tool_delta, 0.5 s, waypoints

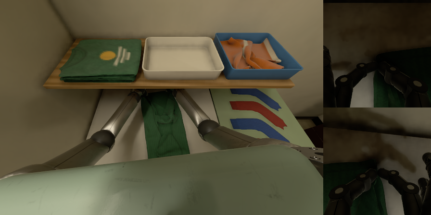R 84 736 609, 4 88 48, 98 -12 15, 0, tips 0 -9 145, 23 78 145, 0 8 148, -23 77 145. L -165 738 565, -12 88 46, 99 13 1, 0, tips 0 10 143, 23 -84 143, 0 -6 146, -23 -86 142. Base. Head -6 59. Camera 1512, 0 86 52, 100 0 0

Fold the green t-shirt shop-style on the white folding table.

R499500499t500530480i500500500m500455463r500502499 L500500500t500472483i500494496m500542466r500499500 B500500500
